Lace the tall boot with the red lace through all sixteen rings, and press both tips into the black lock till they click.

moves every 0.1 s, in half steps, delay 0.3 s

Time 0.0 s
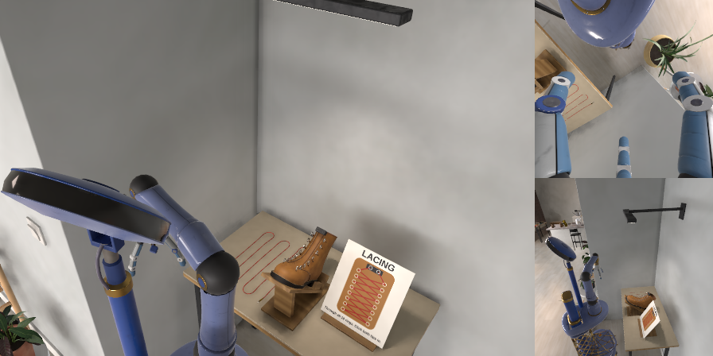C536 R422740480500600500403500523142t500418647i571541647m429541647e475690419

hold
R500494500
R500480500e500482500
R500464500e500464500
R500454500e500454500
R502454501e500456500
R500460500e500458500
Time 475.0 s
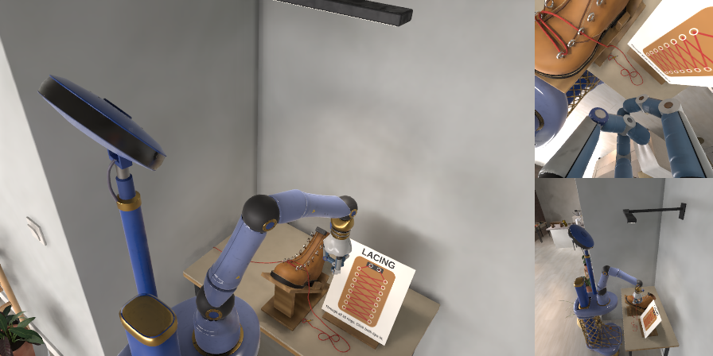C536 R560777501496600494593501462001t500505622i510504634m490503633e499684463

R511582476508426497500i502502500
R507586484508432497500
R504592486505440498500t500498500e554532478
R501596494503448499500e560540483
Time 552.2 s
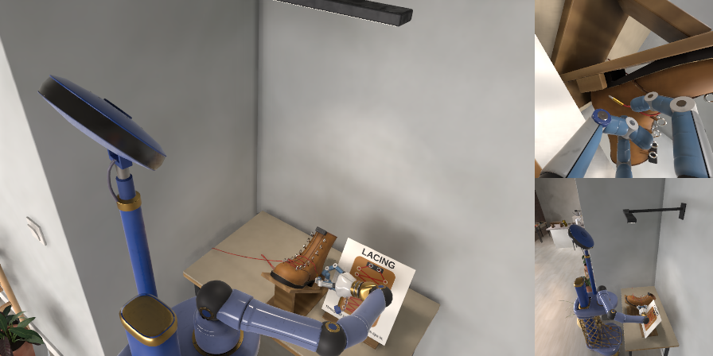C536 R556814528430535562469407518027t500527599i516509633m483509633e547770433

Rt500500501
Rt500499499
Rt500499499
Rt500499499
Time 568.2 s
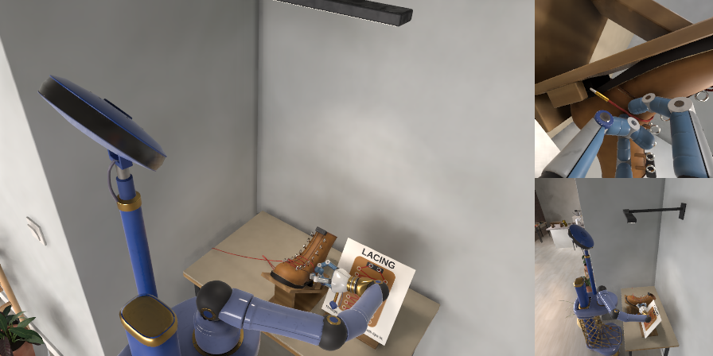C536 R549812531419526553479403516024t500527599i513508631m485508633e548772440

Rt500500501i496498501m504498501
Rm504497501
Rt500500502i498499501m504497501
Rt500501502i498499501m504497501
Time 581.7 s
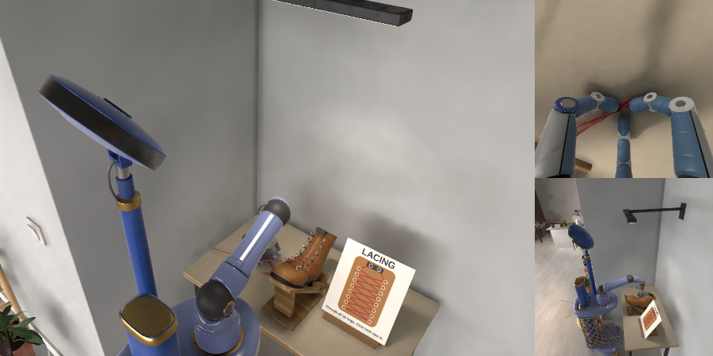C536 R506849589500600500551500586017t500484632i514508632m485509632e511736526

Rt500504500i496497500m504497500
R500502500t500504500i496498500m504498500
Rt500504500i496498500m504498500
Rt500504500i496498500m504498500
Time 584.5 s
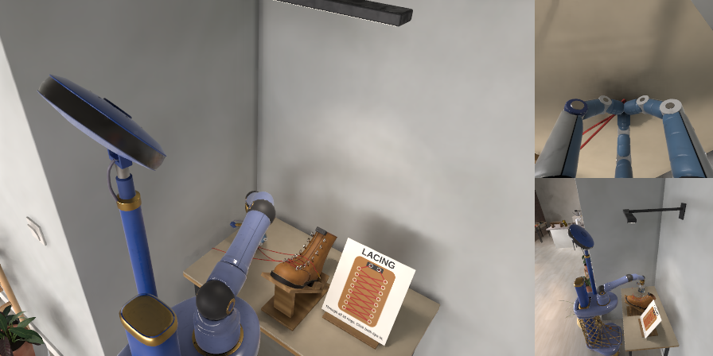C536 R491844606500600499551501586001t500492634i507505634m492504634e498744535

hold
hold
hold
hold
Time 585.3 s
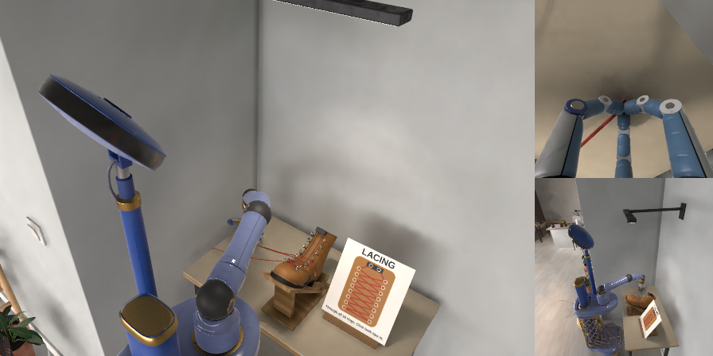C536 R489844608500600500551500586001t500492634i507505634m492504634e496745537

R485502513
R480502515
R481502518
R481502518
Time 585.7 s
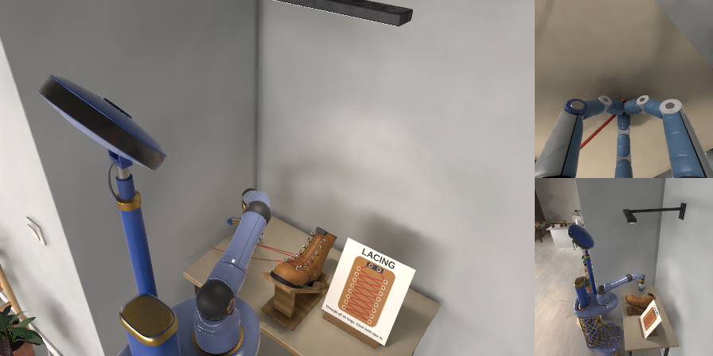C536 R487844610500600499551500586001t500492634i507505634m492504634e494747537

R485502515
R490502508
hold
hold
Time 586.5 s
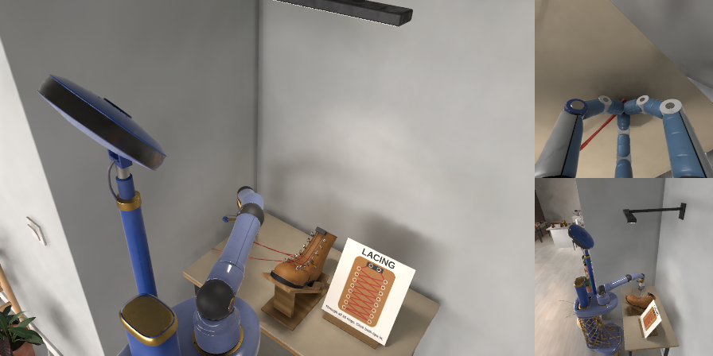C536 R483845614500600499551500586001t500492634i507505634m492504634e490751539

R502486501t500496498i503501498m498502498
R500476500t500490499i508504499m493505499
R501460498t500489499i509505499m491505499
R502446495e511464490
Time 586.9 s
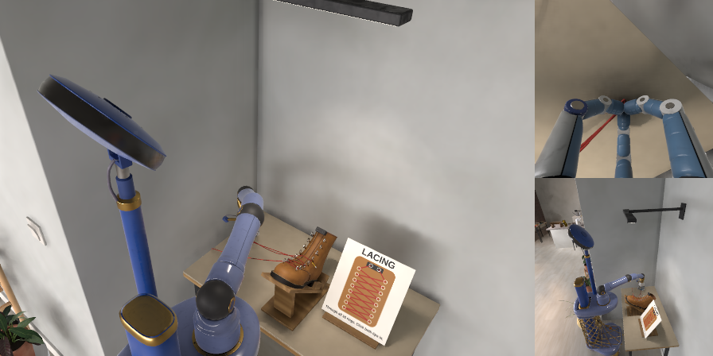C536 R484843614500600500551500586003t500490633i508505632m492505632e490750539

R513430482500496500500t500497500m496502500e527444479
R524420467500490500500
R536402450500486500500
R543388438499482502500
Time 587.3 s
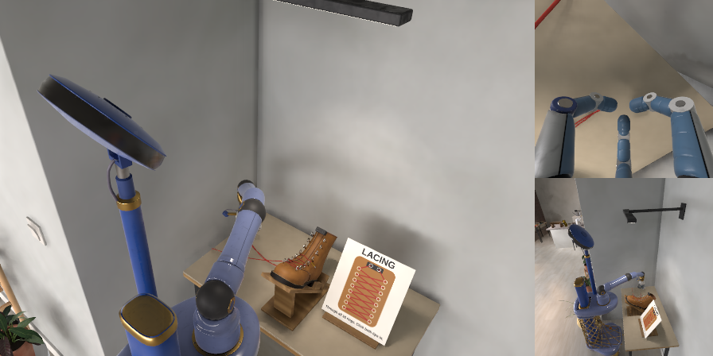C536 R485833612500600500550500587022t500481632i516509632m484509632e493741537

R551388426499474502500
R555396417499464502500
R557402407497456501500e547420405
R559408404497452501500
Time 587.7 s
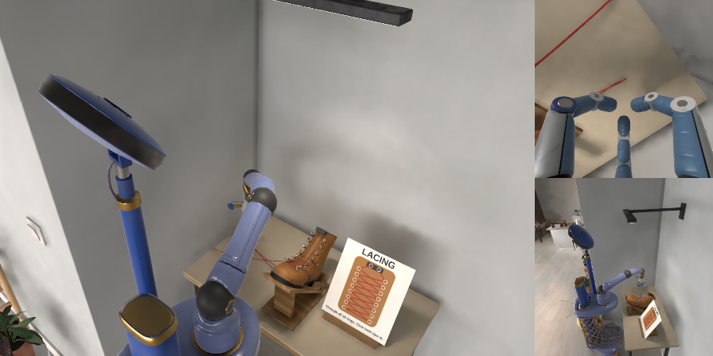C536 R493811600500600501537498593022t500481632i516509632m483510632e502720523

R559410404497450501500
R559410404497450501500
R561412403497450501500
R567418401497448501500
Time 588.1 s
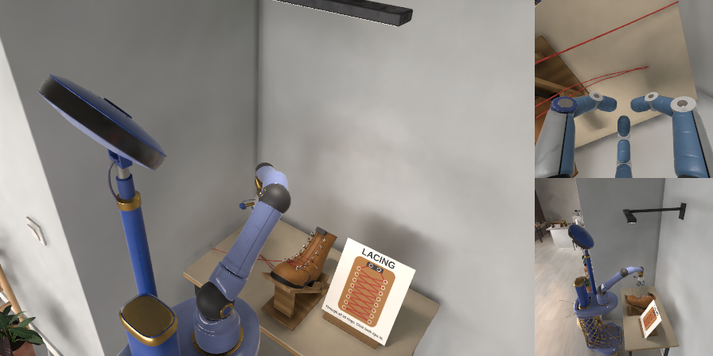C536 R505791580500600502504498600022t500481632i516510632m483510632e510703502

R575440396497444501500e511470402
R587460394497440501500
R596476394497438501500
R594490398500440504500
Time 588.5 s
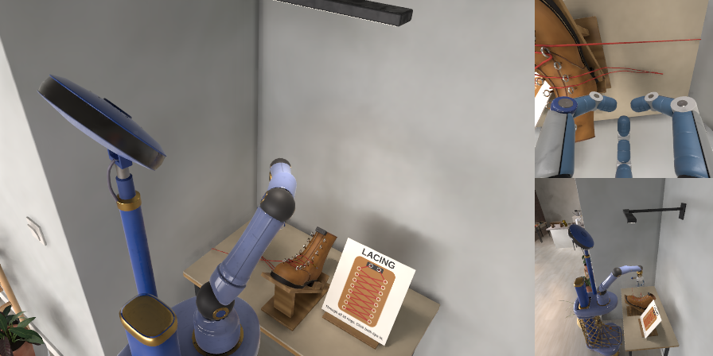C536 R519775559500600502466498594022t500481632i516510632m483510632e511692479

R592512408514452517500e555532402
R586534425532466536500
R582554440544476553500
R574570452550484564500
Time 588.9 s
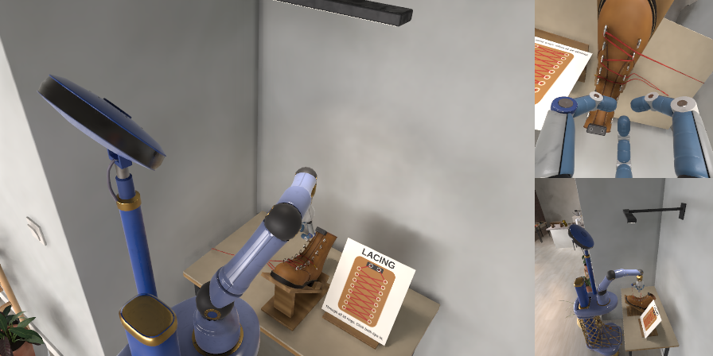C536 R538773537494600505431492572022t500481632i516510632m483510632e517694459

R558580469553488568500
R543586482553488568500
R527586494550488564500
R516580503544488557500
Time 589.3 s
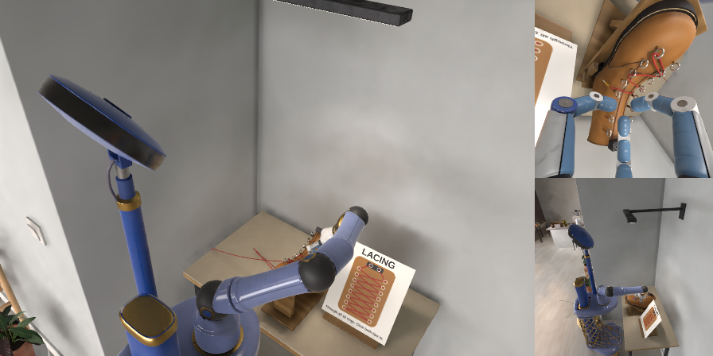C536 R553786528451580534437441550022t500481632i516510632m483510632e539723439

R507560503532492541500
R504538502519496526500
R499516502508498510500
R499506502503498503500
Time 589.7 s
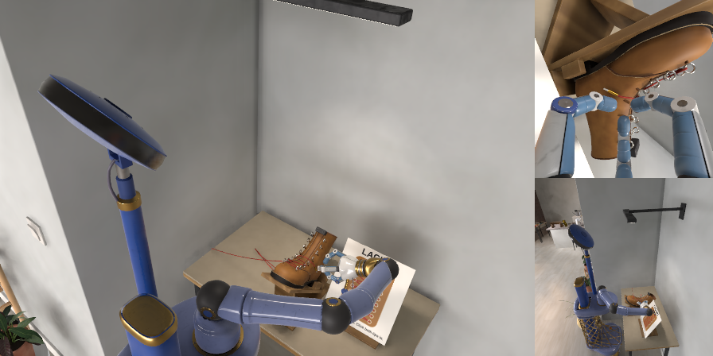C536 R557801527422540549466408521022t500481632i516510632m483510632e549759440

hold
hold
hold
Rt500504504
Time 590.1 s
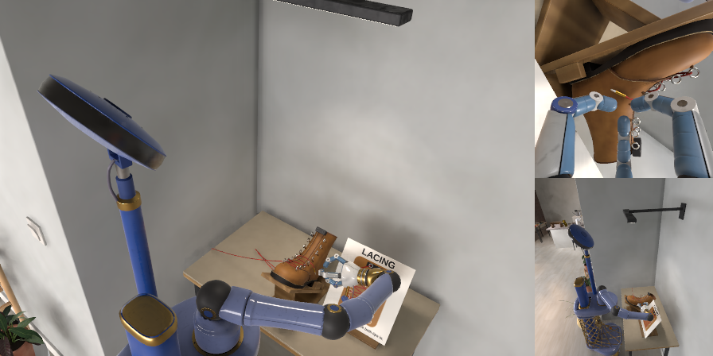C536 R556803527420534549471406517022t500481632i516510632m483510632e550763442

Rt500504503
Rt500510495
Rt500510495
Rt500510495
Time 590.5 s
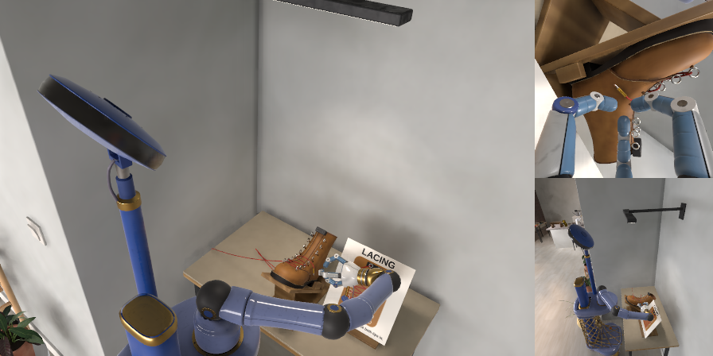C536 R556803528420534549471406517021t500483635i516510632m483510632e550763442

Rt500510494
Rt500509494
Rt500509494
Rt500509493
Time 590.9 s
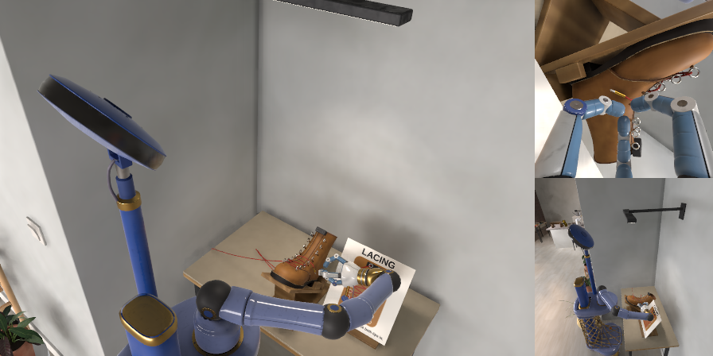C536 R556803528420534549471406517013t500495629i516510632m483510632e550763442

Rt500508493
Rt500508493
Rt500508492
Rt500507492
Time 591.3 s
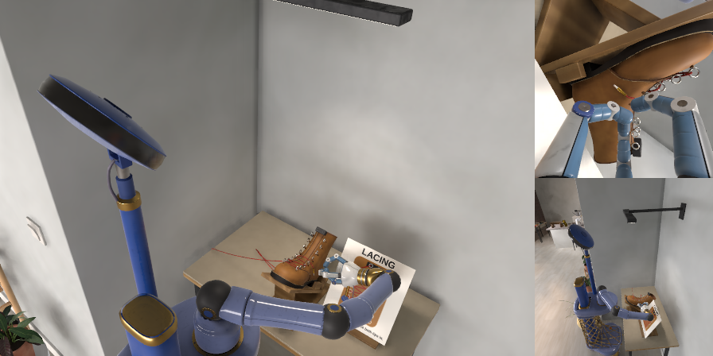C536 R556803528420534549471406517014t500507620i516510632m483510632e550763442

Rt500507492
Rt500506493
R497504501t500506494
R492514503t500506494
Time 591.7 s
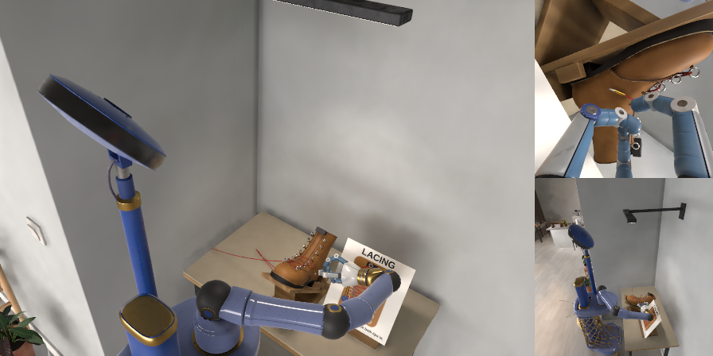C536 R556803528420534549471406517020t500515611i516510632m483510632e550763442

R487524505t500506494
R483530508t500505494
R481528507t500504495e498518495
R483518508e498516495
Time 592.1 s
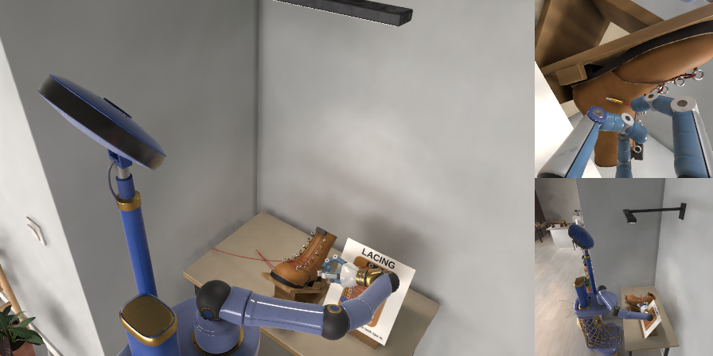C536 R555806528420534549471406517025t500523603i516510632m483510632e550764442

R486510507t500502500
hold
hold
Rt500499498
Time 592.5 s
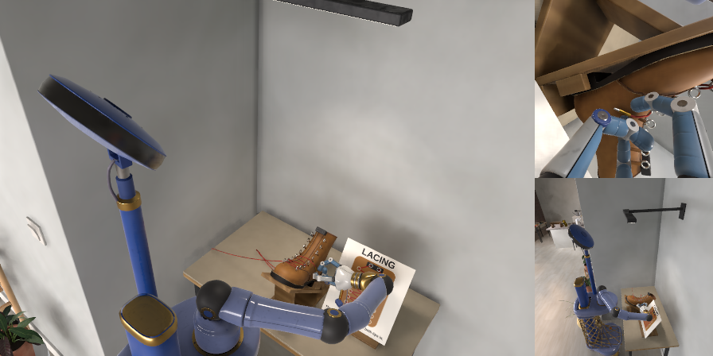C536 R551810530420534549471406517027t500527599i516510632m483510632e549767441

Rt500499499
Rt500499499
R499500502t500500499
Rt500500499
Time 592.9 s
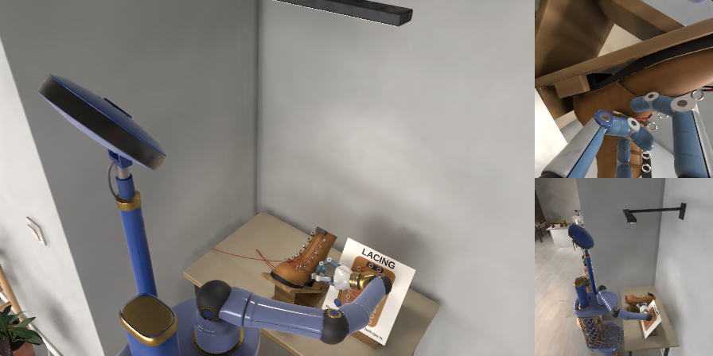C536 R551810530420534549471406517027t500527598i516510632m483510632e549767441

R497500501t500501500
R497500501
R497502503t500500502
R497502503t500500502
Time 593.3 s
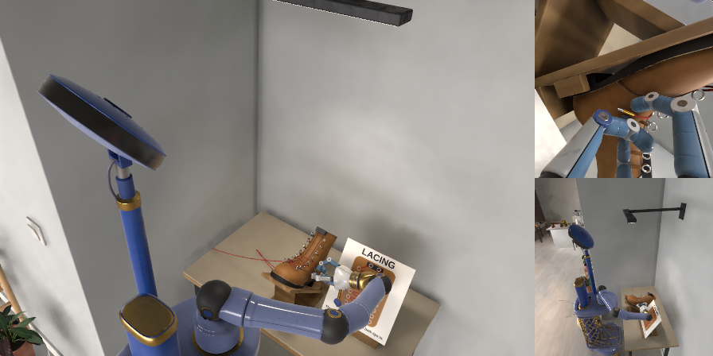C536 R551810530420534549471406517028t500527598i516510632m483510632e549767441

hold
R497500501t500500498
R495500502t500499498
hold
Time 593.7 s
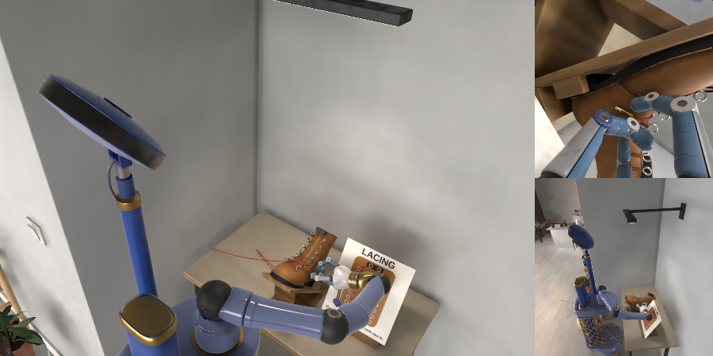C536 R550811531420534549471406517028t500527600i516510632m483510632e549768441

R497500501t500500499
R497502501i500500501
Rt500501500
R497502503t500500501
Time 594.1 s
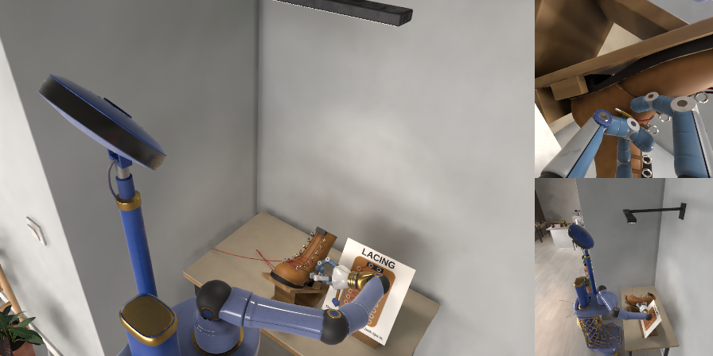C536 R550811531420534549471406517027t500527598i516509632m483510632e549767441

R494502504t500500502
R500500500t500500502i501500501
hold
Rt500500498
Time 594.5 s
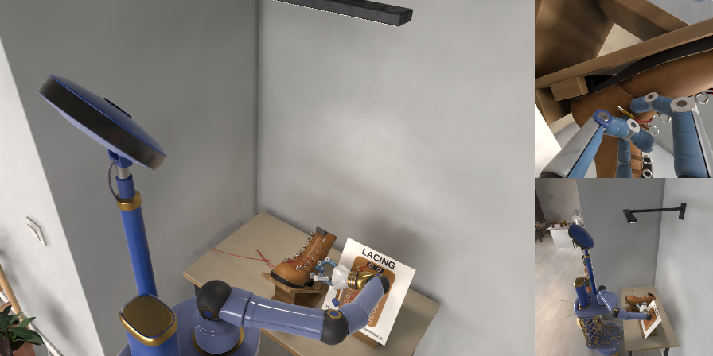C536 R550811531420534549471406517027t500527598i516510631m483510632e549768441

Rt500499498
hold
hold
hold
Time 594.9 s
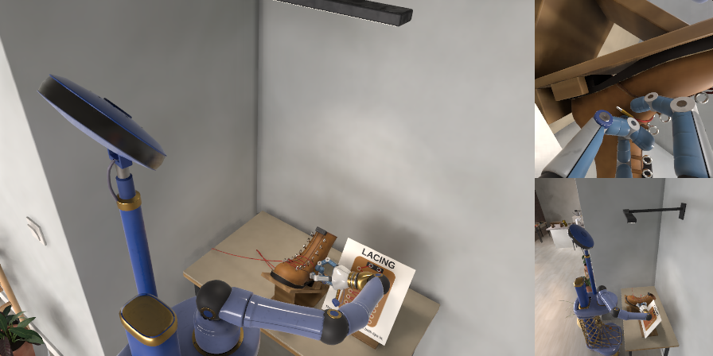C536 R550811531420534549471406517027t500527598i516510632m483510632e549768441

R497500503t500501500
Rt500501501
R497500503
Rt500501502
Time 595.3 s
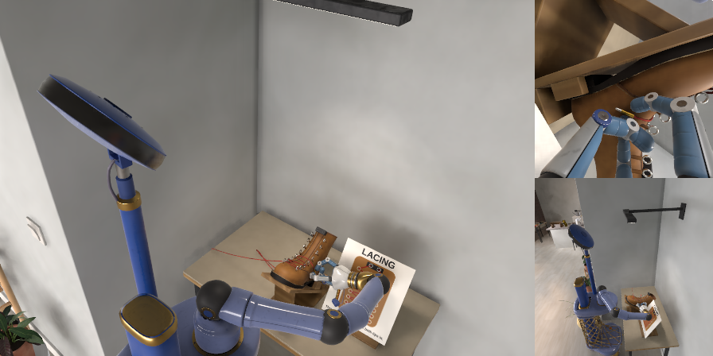C536 R550811531420534549471406517027t500526598i516509632m483510632e549768441

hold
Rt500499498
Rt500499499
Rt500499499
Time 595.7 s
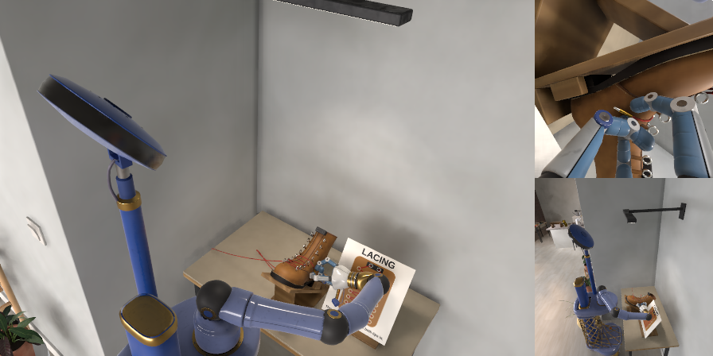C536 R550811531420534549471406517027t500528600i516509632m483510632e549768441

Rt500500499
R499498502501502498500t500500499
R500494504t500501500
R499492506t500500501
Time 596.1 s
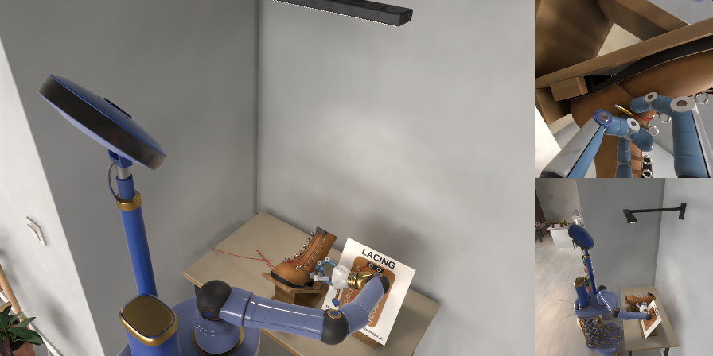C536 R550811531420534549471406517027t500527598i516509632m483510632e549768441

R499494508t500500502
R498498505t500500502
R497500503
Rt500500498
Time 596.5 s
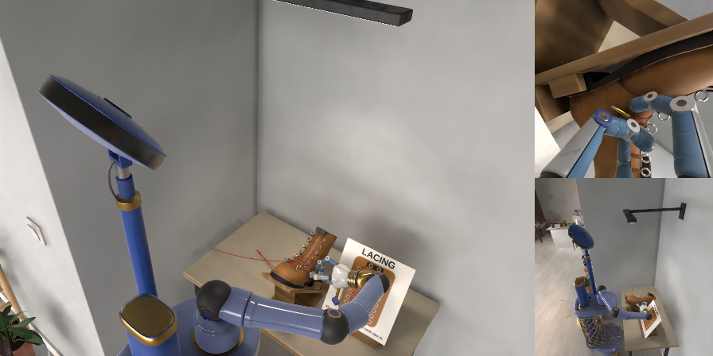C536 R550810532420534550470406517027t500527598i516508632m483510632e549767441

Rt500499499m500500501
Rt500499499
Rt500500499
Rt500500499
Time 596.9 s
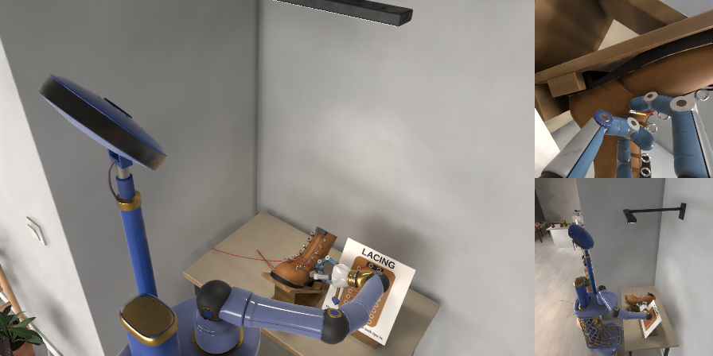C536 R550810532420534550470406517027t500527598i516508632m483509632e549767441

R497500501
R502498496
R501496494
R498496495t500501502
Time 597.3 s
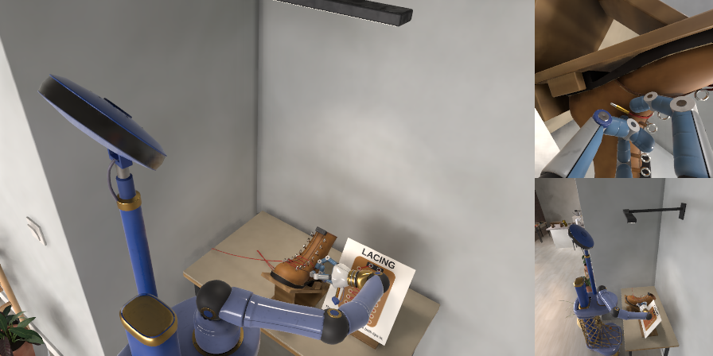C536 R550810532420534550470406517026t500527597i516508632m484509632e549767441

R495498498
R494500499t500500499
Rt500499499
R497500501t500499499
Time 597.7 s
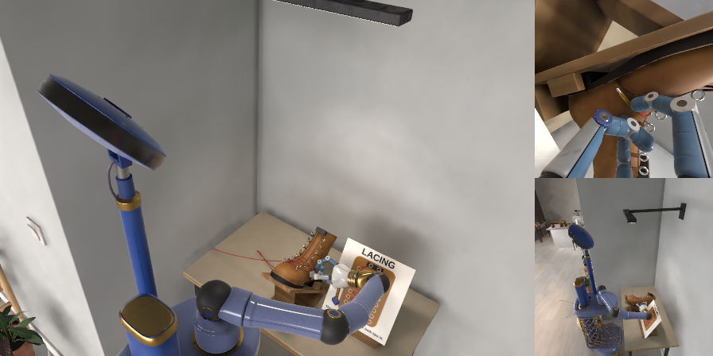C536 R549809531420534550470406517027t500527599i516509632m483509633e549766440

R500500500
Ri497498501m503498501
hold
Rt500501501m504498501
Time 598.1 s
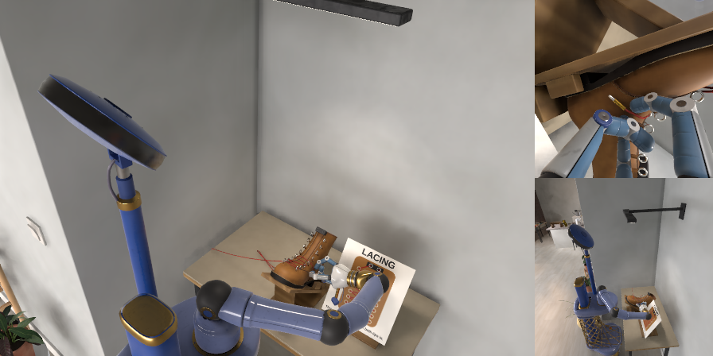C536 R549809531420534550470406517026t500527598i515509632m483509633e549766440

Ri497498501m504498500
Rt500501502i497497501m505498499
Ri497497501m505498499
Rt500499498i497497500m505497498
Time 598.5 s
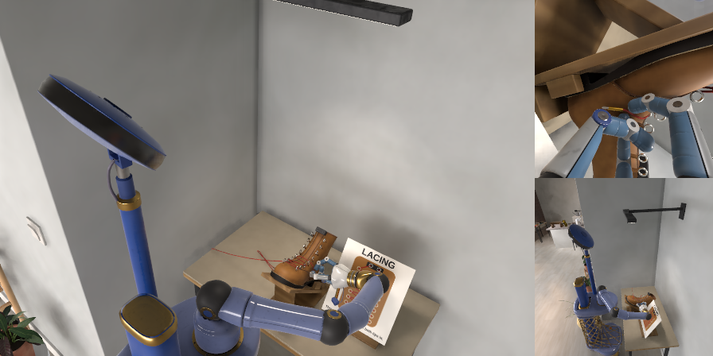C536 R549809531420534550470406517021t500527599i512507633m488507634e549766440

Rt500499499i497497500m505497498
Rt500499499i496498500m505497498
Rt500500499m505497497
Rt500500499m505497497
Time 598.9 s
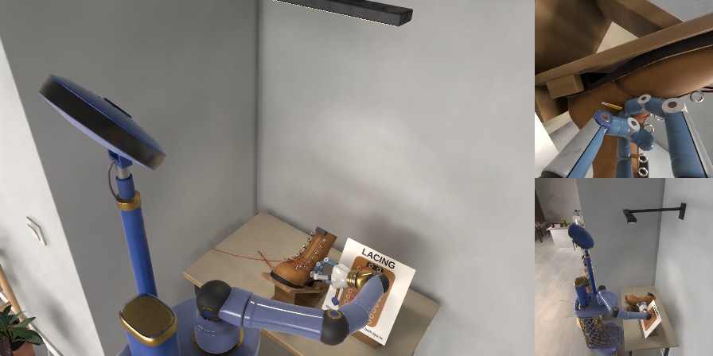C536 R549809531420534550470406517014t500527598i508504633m493505632e549766440

Rt500501500i498499499
hold
Rt500500502m506497497
Rt500500502
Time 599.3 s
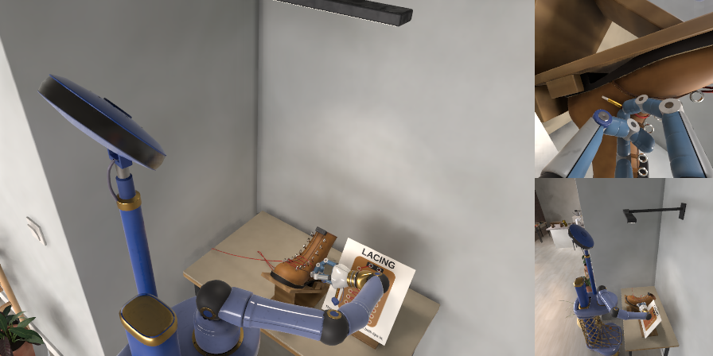C536 R549809531420534550470406517012t500527597i508502633m494503632e549766440

Rt500498505i495500499m503500500
R505496498t500474528i499504499m497503501
R517488492t500458532i505507498m491507500
R523484488t500462524i510510497m486510499
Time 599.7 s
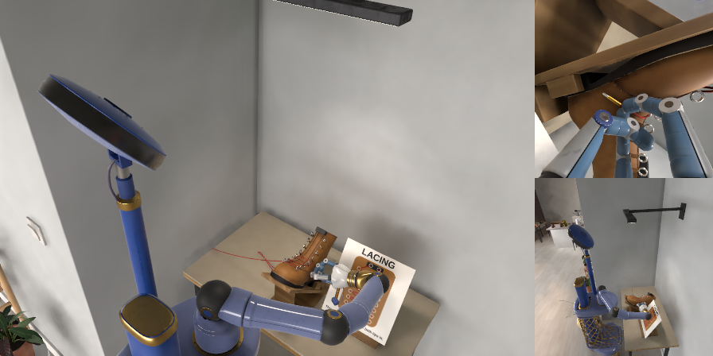C536 R549809531420534550470406517011t500526602i508501634m495502633e549766440

R525486489t500477510i509507499m490507499
R517490492t500487504i504503500m496503500
hold
hold
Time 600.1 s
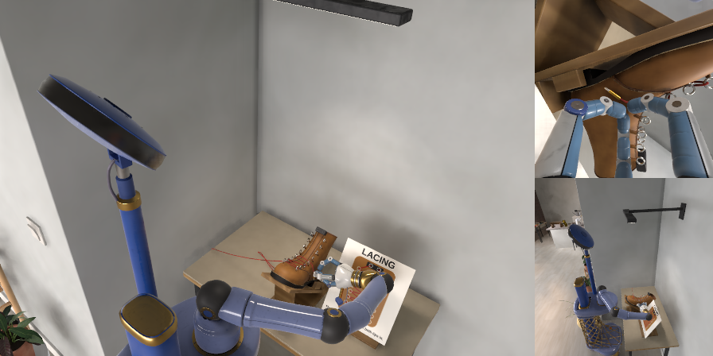C536 R553807529420534550470406517017t500487631i515510631m484510632e549765441

hold
hold
Rt500504503
Rt500504504
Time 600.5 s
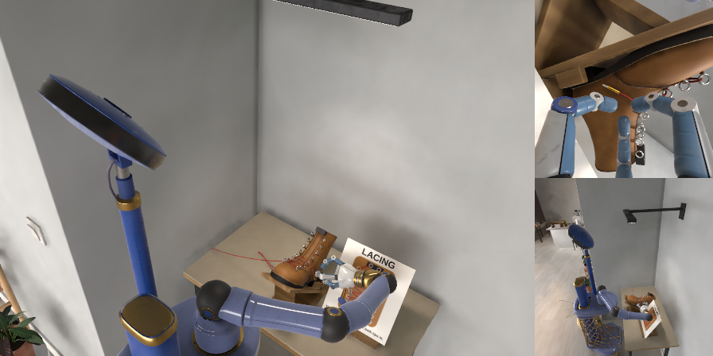C536 R554806528420534550470406517022t500481632i517510632m483510633e549765441

Rt500507499
Rt500510495
Rt500510495
Rt500510495
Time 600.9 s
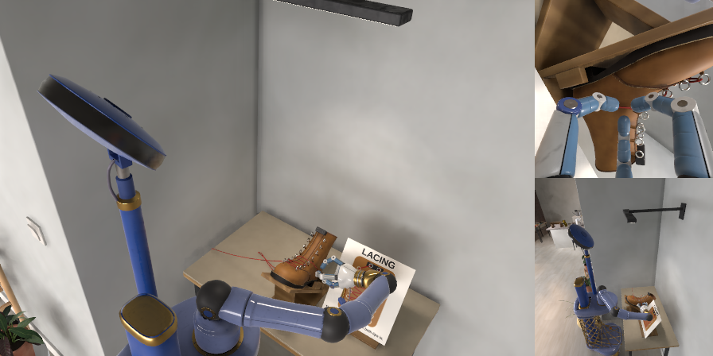C536 R554806528420534550470406517019t500487634i516510632m483510633e549765441

Rt500510494
Rt500509494
Rt500509494
Rt500509493
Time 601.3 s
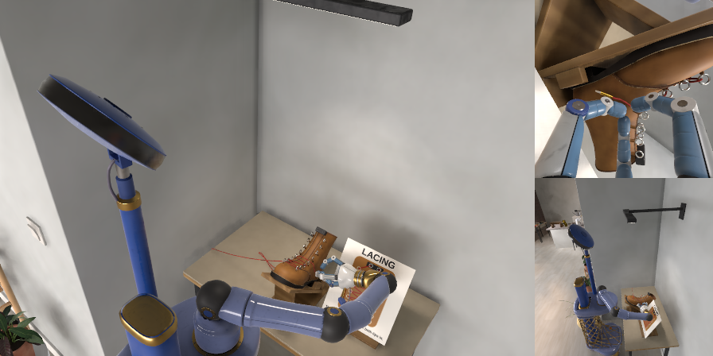C536 R554806528420534550470406517011t500498628i516510632m483510633e549765441

Rt500508493
Rt500508493
Rt500508492
Rt500507492
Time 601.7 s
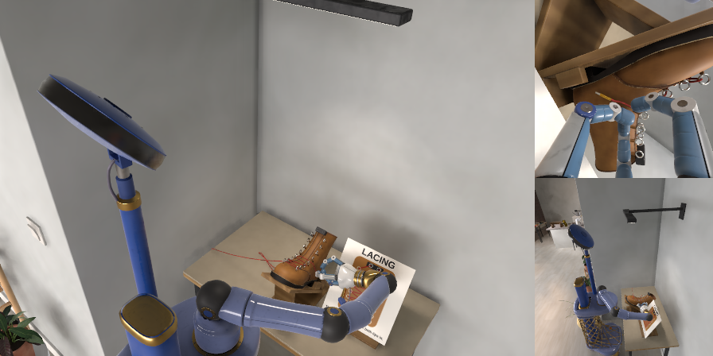C536 R554806528420534550470406517016t500509620i516510632m483510633e549765441

Rt500507492
R499504502t500506492
R500518504t500506492
R499534508t500506492
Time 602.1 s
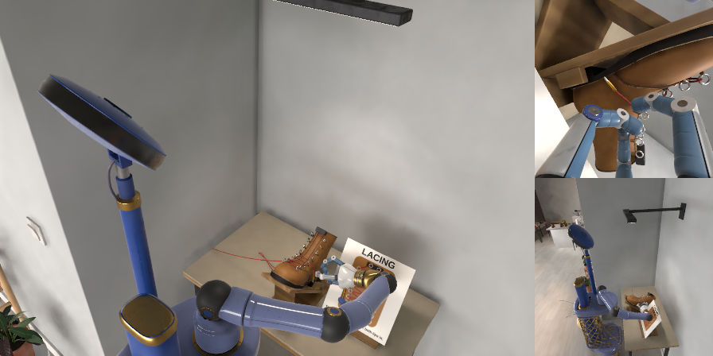C536 R554806528420534550470406517023t500519609i516510632m483510633e549765441

R498542510t500505493
R495540511
R492532512t500502498
R489518510t500501500
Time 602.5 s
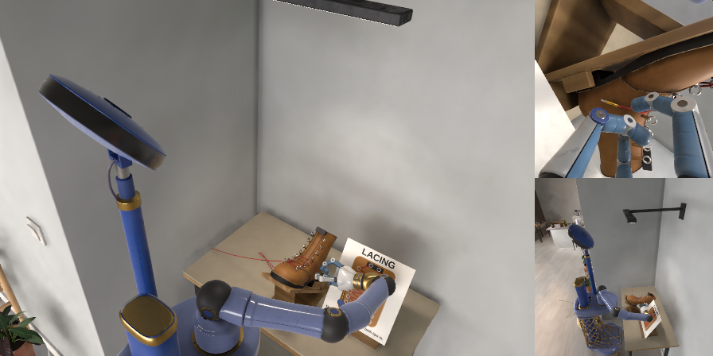C536 R554812530420534550470406517027t500525601i516510632m483510633e549768443

R490508507t500501501
Rt500501502
R500500500499498502500t500501501
Rt500499499
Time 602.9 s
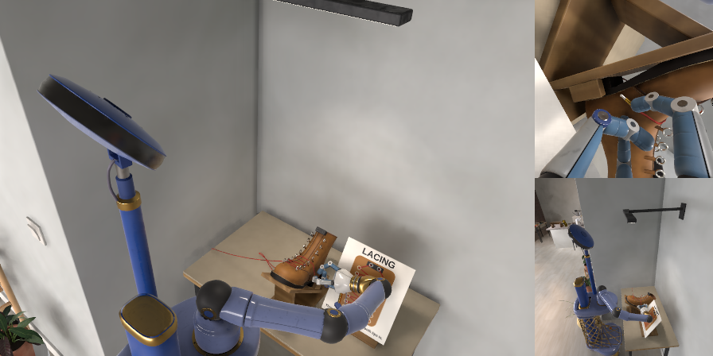C536 R552817532421534550470406517028t500527599i516510632m483510633e549771444

Rt500499499
Rt500499499
R499502502t500500498
hold
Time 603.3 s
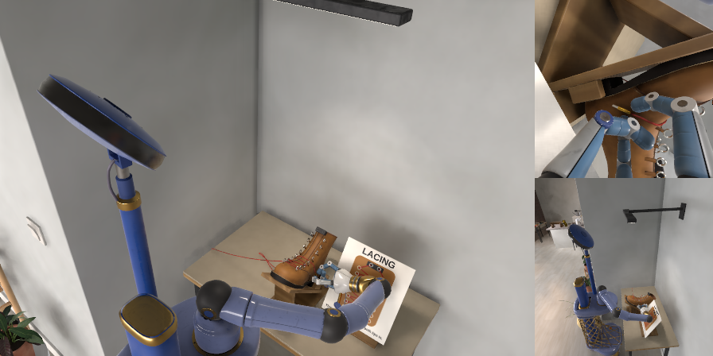C536 R552817532420534550470406517028t500527600i516510632m483510633e549771444

R498502504t500500499
R497502503t500500501
R497502503
R497502503t500501502
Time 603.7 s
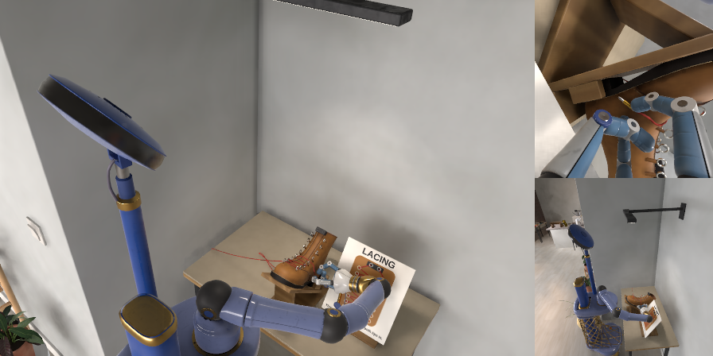C536 R552817532420534550470406517028t500527598i516510632m483510633e550771444

R497500503
R497500503t500500499
R497502503t500499499
R494502504
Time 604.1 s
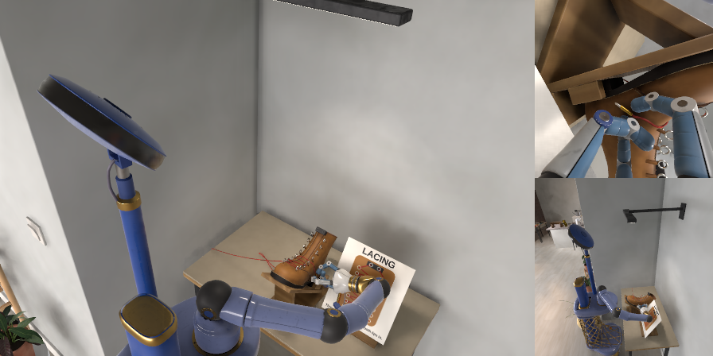C536 R552817532420534550470406517028t500528600i516510632m483510633e549771444

Rt500499499
R500500500500500500500t500500499
hold
Rt500500501
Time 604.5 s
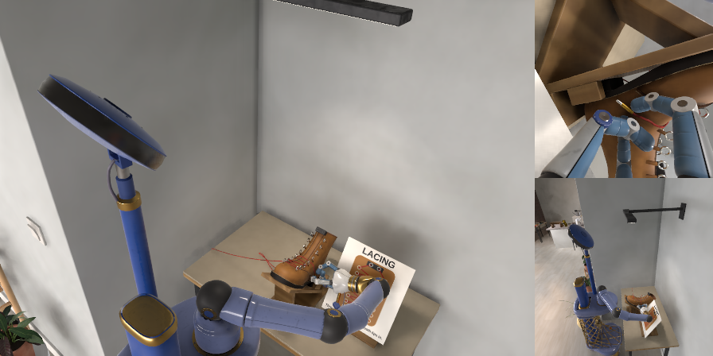C536 R552817532420534550470406517027t500527598i516510632m483510632e549771444

hold
Rt500501502
hold
Rt500500498
